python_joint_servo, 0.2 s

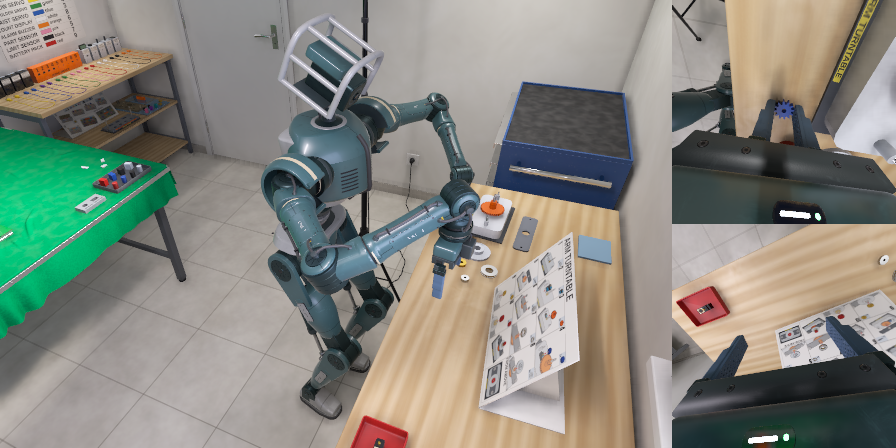R joints 90 44 -64 90 90 -116 46, 487 -252 317, 0 0 -100, 0 100 0, 110. L joints 71 73 -103 118 69 -67 -37, 339 321 13, -1 0 -100, 100 5 -1, 25. Torso joints 413. Base. Camera 669 -992 1037, -42 67 -61, 86 51 -3
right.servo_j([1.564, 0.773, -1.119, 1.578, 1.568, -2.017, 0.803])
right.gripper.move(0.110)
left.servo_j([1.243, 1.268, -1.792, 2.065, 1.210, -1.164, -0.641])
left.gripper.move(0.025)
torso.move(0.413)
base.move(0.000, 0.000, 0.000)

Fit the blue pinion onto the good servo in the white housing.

left.servo_j([1.277, 1.296, -1.764, 2.101, 1.248, -1.214, -0.654])
left.gripper.move(0.015)
